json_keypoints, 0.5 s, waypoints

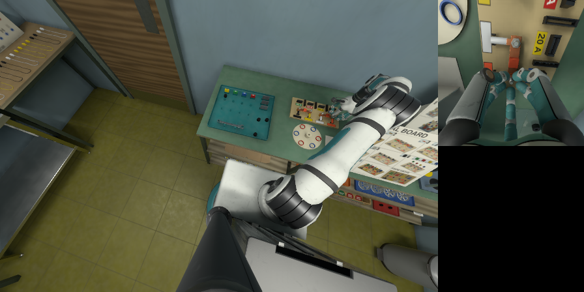R 677 -344 53, 0 0 -100, 66 -75 0, 20, tips 0 -18 147, 17 -5 146, 11 14 147, -11 14 146, -17 -6 147. Base. Camera -3 200 818, 35 10 -93, 28 -96 0
{"arm": {"points": [676.3, -344.0, 173.1, 663.4, -328.7, 53.1, 689.8, -358.9, 53.1], "thumb": [0.0, -18.2, 147.0], "index": [17.2, -5.4, 146.4], "middle": [10.6, 14.4, 146.9], "ring": [-10.8, 14.5, 146.3], "little": [-17.1, -5.5, 147.0]}, "base": [0.0, 0.0, 0.000]}

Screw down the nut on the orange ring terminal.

{"arm": {"points": [676.9, -343.7, 172.5, 656.9, -347.1, 52.6, 696.4, -339.2, 52.5], "thumb": [0.0, -18.3, 147.0], "index": [17.3, -5.7, 146.5], "middle": [11.0, 14.9, 147.1], "ring": [-10.8, 14.8, 146.8], "little": [-17.3, -5.3, 147.2]}, "base": [0.0, 0.1, 0.000]}
